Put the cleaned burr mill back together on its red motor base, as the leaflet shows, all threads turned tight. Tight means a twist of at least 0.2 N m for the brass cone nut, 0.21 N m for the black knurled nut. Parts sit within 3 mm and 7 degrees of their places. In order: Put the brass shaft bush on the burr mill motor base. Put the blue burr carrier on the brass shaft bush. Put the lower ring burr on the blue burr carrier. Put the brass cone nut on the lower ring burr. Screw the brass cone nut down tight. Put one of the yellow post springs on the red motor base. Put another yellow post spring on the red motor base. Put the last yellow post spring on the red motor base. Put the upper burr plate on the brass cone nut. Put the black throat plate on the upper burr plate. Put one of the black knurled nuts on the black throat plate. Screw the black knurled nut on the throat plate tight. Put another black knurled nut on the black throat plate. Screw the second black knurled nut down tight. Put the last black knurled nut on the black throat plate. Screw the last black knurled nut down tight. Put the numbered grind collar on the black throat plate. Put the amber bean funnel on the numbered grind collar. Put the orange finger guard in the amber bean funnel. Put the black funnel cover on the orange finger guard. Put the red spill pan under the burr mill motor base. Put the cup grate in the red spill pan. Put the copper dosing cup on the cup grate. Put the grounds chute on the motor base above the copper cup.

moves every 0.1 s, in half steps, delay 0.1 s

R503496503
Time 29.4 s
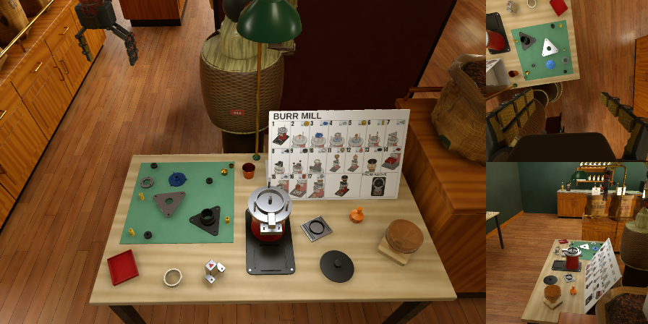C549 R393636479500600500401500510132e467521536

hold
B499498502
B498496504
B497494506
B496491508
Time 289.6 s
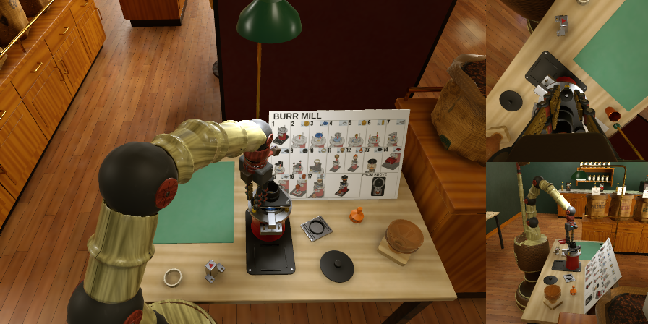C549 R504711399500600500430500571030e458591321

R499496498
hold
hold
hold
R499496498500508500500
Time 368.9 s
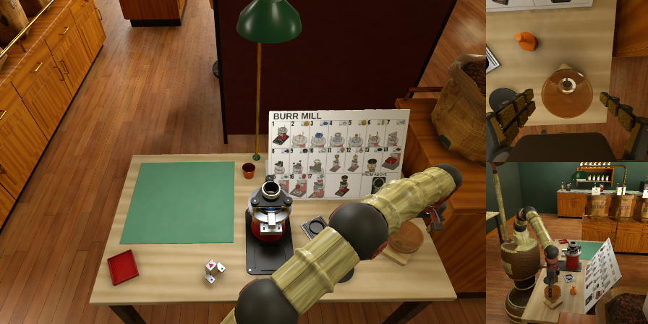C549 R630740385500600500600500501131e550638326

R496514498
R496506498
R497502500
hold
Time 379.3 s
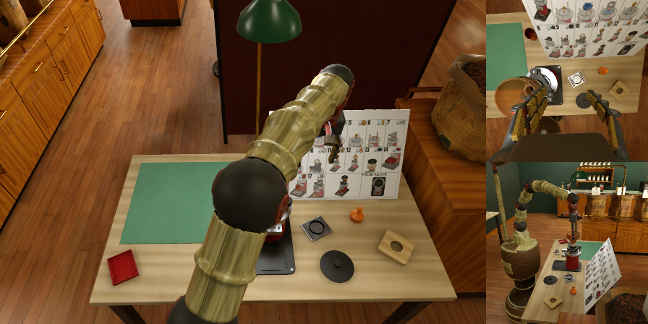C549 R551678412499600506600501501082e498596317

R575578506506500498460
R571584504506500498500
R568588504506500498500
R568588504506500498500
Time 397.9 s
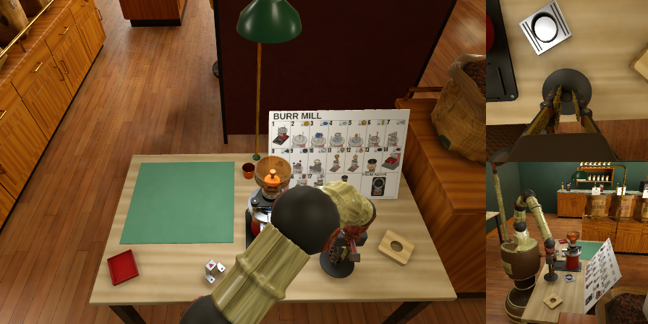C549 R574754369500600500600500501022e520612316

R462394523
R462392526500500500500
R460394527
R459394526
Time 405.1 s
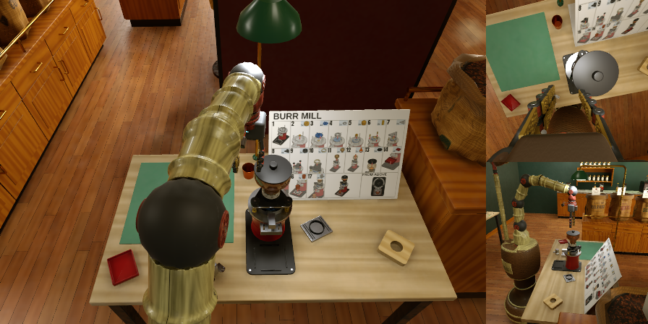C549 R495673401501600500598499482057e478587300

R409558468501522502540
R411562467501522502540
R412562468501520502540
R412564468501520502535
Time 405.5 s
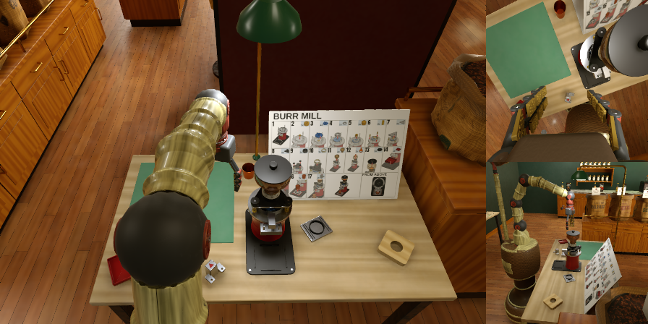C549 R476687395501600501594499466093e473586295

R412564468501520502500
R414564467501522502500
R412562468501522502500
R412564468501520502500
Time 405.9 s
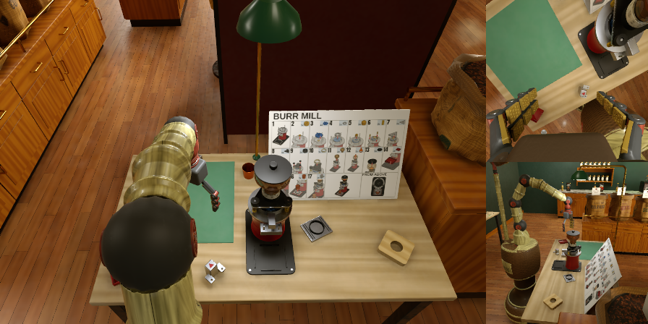C549 R457701389502600501587499451123e469587294

R412564468501520502500
R412564468501520502500
R412564468503520503500
R413564470503522503500
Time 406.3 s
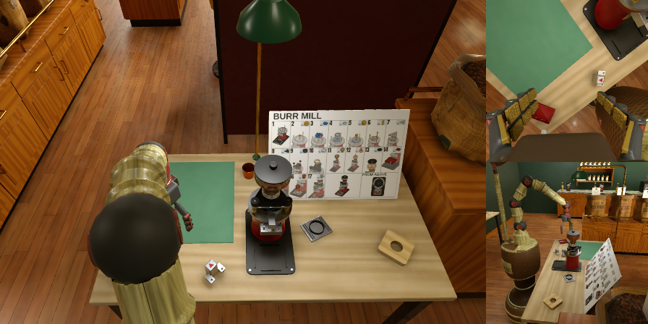C549 R438715383503600501579498439123e464590297

R413564470501522502500
R411564470501520502500
R411566470501520502500
R412566468501520502500
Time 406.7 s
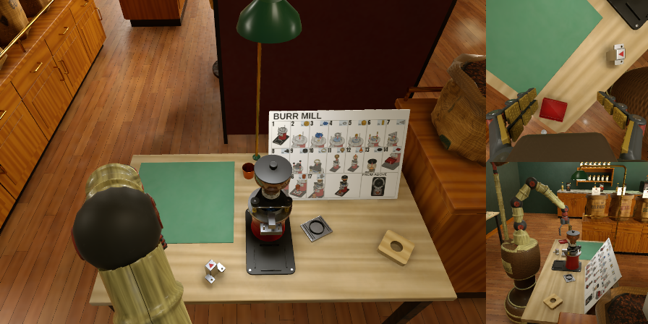C549 R419729377504600502568499427123e455594303

R413564470501520502500
R413562470501520502500
R416560473503520503500
R423556475503518503500
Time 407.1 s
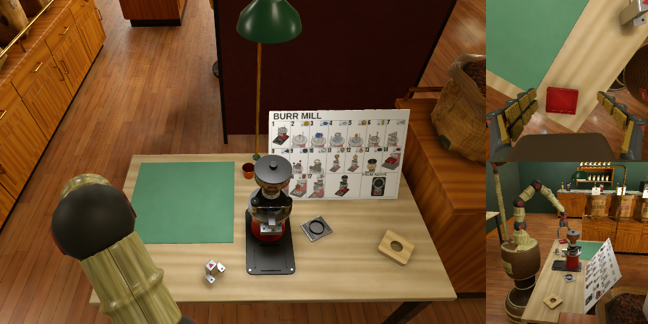C549 R400744371505600502556499417123e443600309

R437546479501516502500
R449536482500512503500
R463526486500510503500
R475518492
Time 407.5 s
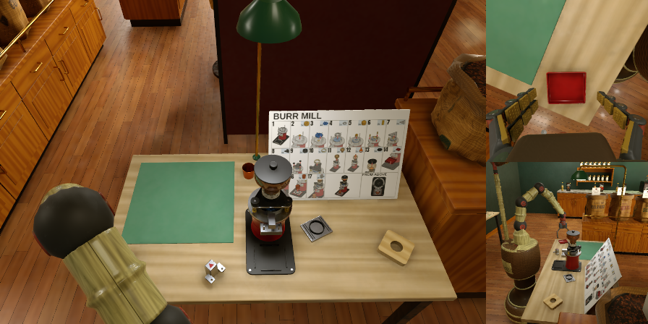C549 R388753367506600502547499412123e433607313

R486510496501504502500
R492504496
R497500497
hold
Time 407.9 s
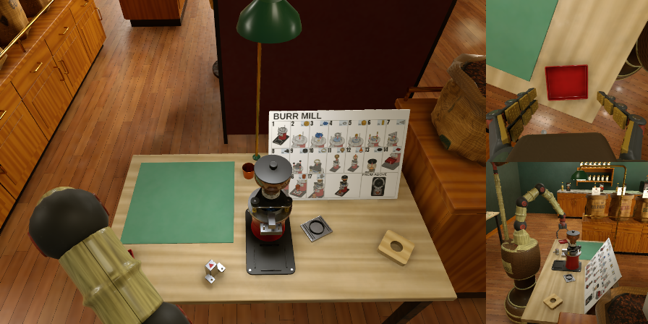C549 R384756365505600502544500410123e430609314

hold
hold
hold
R501498502
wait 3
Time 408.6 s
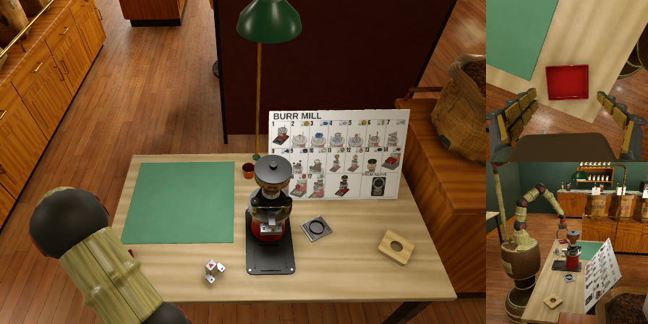C549 R384756366505600502544500410123e429609314

R506512498
R507528496
R506534495
R502528499
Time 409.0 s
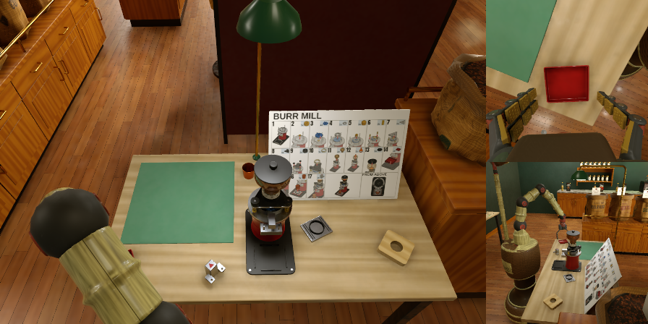C549 R385759365505600502544500410123e429611315

R502520499
R503512497
R502502499
hold
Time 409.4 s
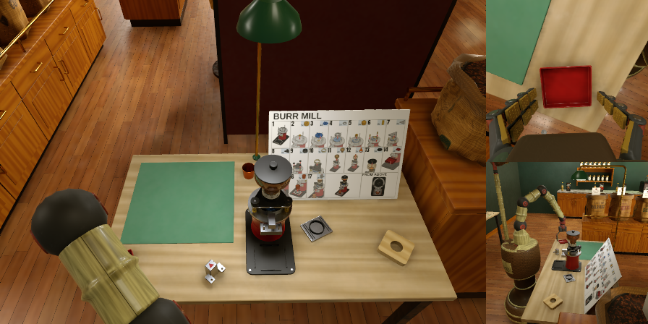C549 R385765365505600502544500410123e427613317

R500496500500500500468
hold
hold
hold
hold
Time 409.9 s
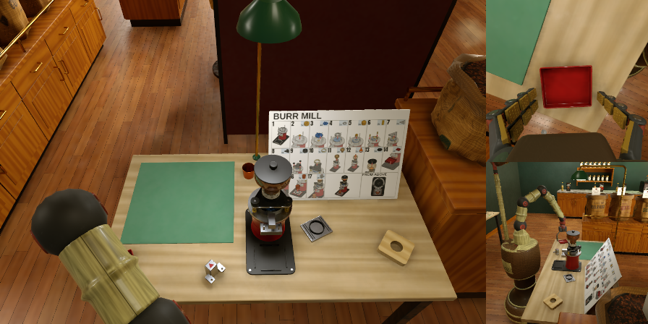C549 R385765365505600502544499410123e427613317

hold
hold
hold
hold
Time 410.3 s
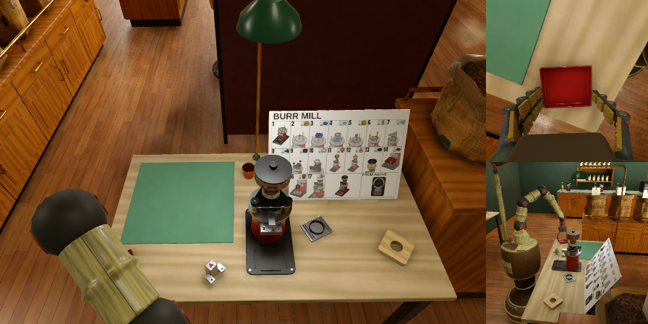C549 R385765365505600502544500410103e427613317

hold
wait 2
R504482499
R512466498500498500500
R530458499500492500500
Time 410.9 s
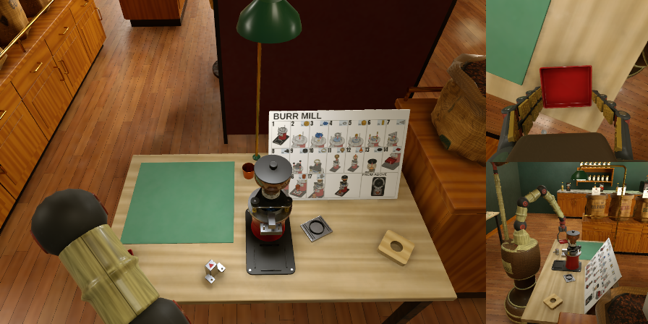C549 R385764365505600502544499410103e427613317

R554462497500488500500
R577466499500482500500
R596466497499478498500
R606466496499476498500
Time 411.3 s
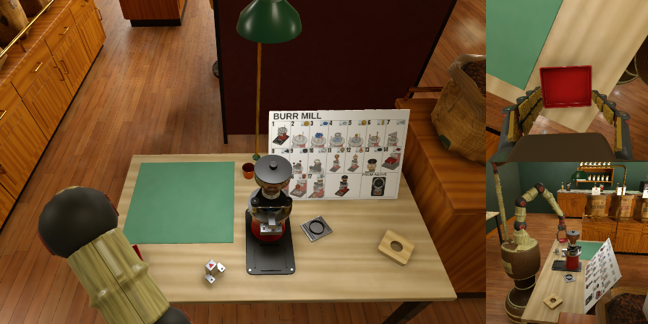C549 R395756365504600503552500415102e436606313

R607466498500474497500
R608466500500474497500
R607466498500474497500
R608466497500474497500
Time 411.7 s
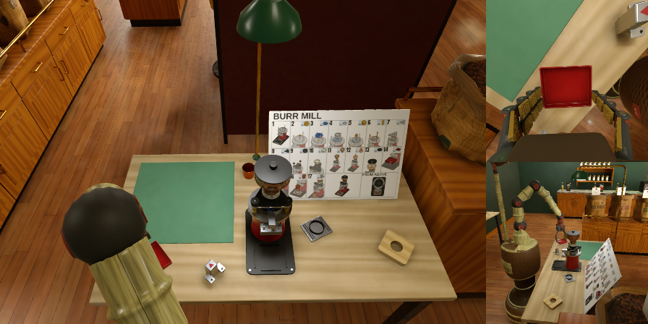C549 R418750365503600503567500426102e450599307

R610468498500474497500
R610474498500474497500
R611482497500474497500
R612490499502474496500
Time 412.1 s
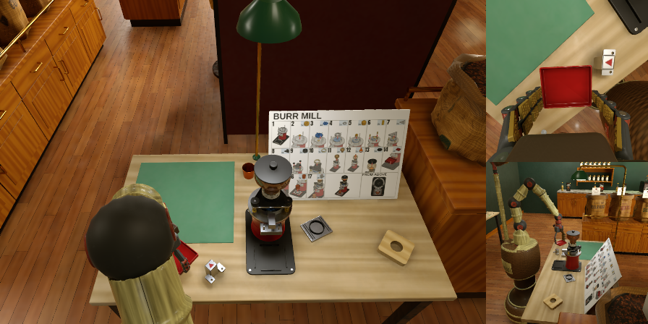C549 R438744365502600504579501438102e461594299

R612494499501474494500
R614496497499472496500
R614496497500472497500
R614496497502474496500
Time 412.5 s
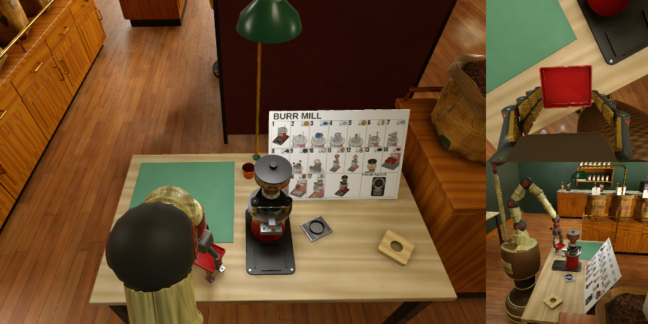C549 R464743364502600505591501458102e469592296

R614498497502474496500
R611506497500474497500
R610518498500474497500
R604530498501476494500
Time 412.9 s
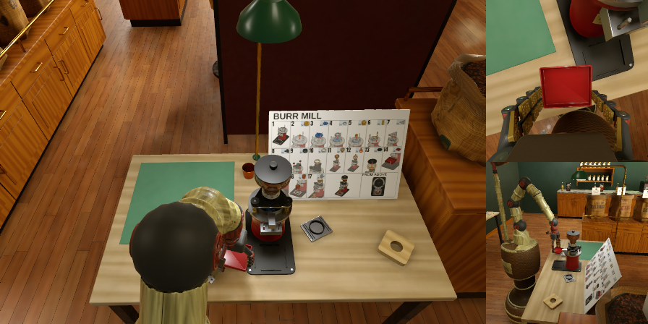C549 R485743363500600506597501474102e477593296

R600536499502476496500
R588536498500478497500
R574532499500482497500
R553528511502488496500
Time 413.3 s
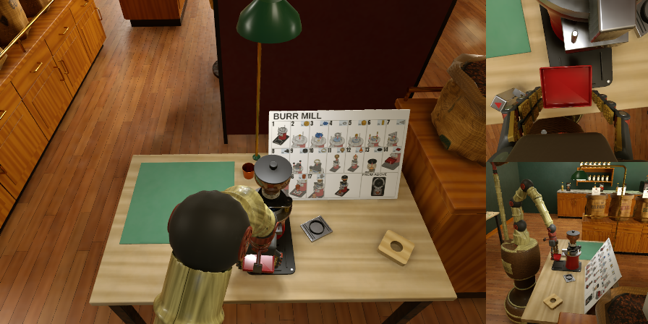C549 R509751363499600506600501494102e486597304

R536524522502492496500
R518518529500496497500
R507512528
R501504520
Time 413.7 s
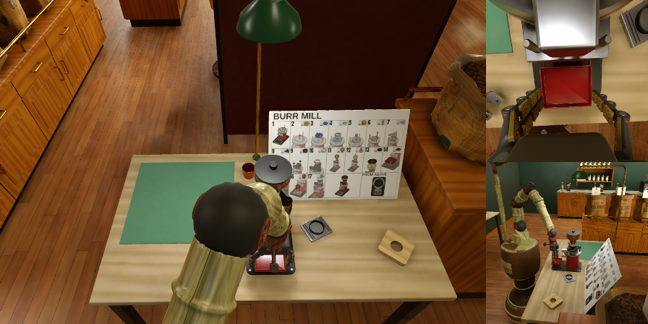C549 R517757367500600506600500500102e492601311

R500500510
R501498504
hold
hold
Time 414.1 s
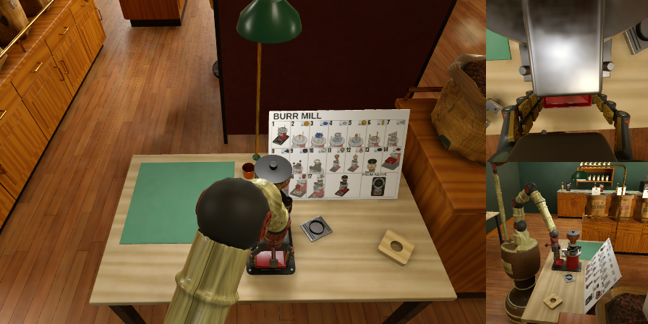C549 R517758370501600507600499500102e492602313

hold
hold
hold
R500496497
R499496496
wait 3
R503498500
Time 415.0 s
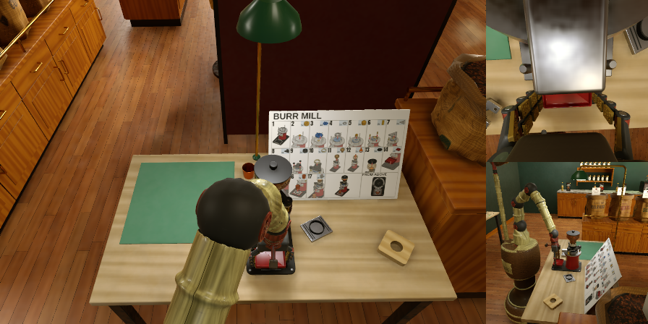C549 R517758370501600507600499500102e492602313

R504502502
R504504502
R503506500
R502506499
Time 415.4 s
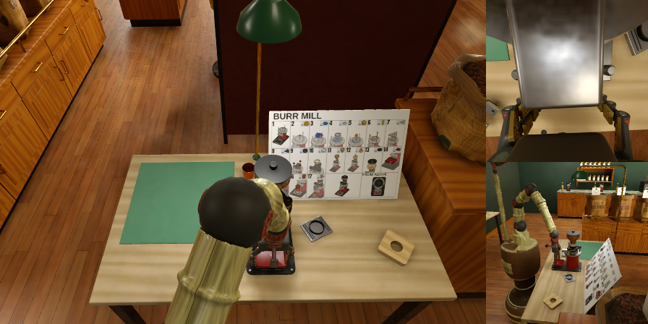C549 R518759371501600507600499500102e493603314

R500506497
R500506497
R500506497
R500504497
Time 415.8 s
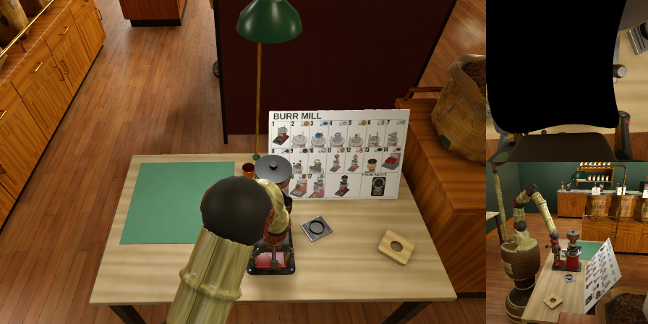C549 R518762371501600507600499500102e494604316

R500504500
R500504500
hold
R500496500500500500500
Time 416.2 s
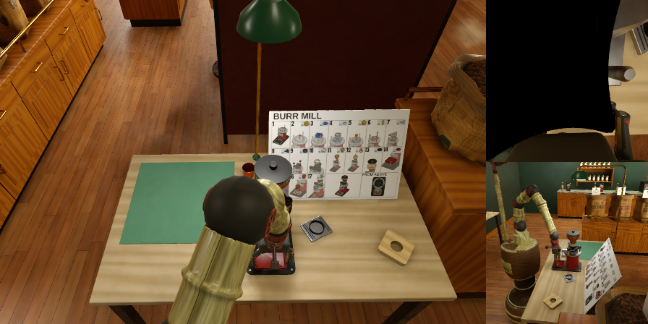C549 R518763371500600506600500501103e494605317

R500496497502500499500
hold
R500496497502500499500
hold
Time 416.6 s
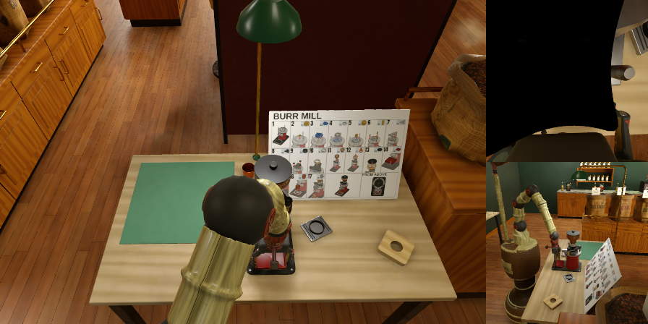C549 R518762371500600507600500501103e494605317

hold
R502498499500500500510
hold
R500498497500500497500
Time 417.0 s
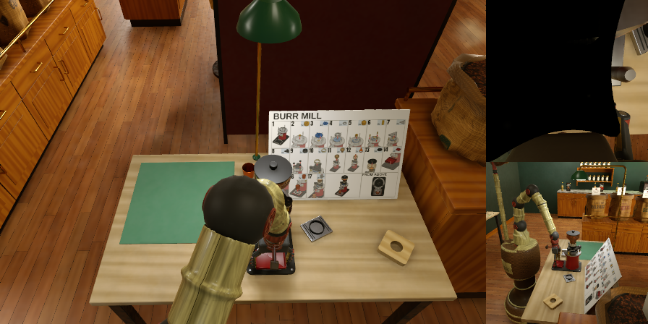C549 R518762371500600506600500501103e494605317

hold
hold
hold
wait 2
R502482499
